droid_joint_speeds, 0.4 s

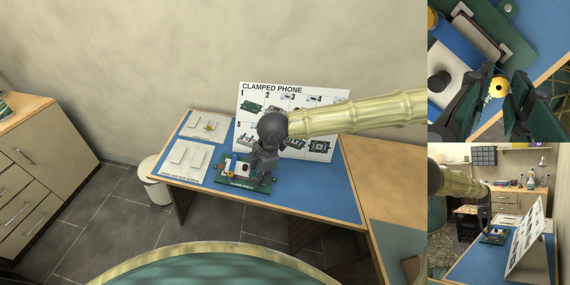R joints 116 51 59 138 -87 -71 159, 496 -159 70, 0 0 -100, -98 -22 0, 22. Torso joints 551. Base. Head 0 46. Camera 131 0 621, 70 0 -72, 0 -100 0

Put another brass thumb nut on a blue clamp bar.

[-0.02, -0.01, 0.03, 0.00, 0.00, -0.03, -1.92, 0.70, -0.001, 0.000, 0.000, 0.000, 0.00, 0.00]
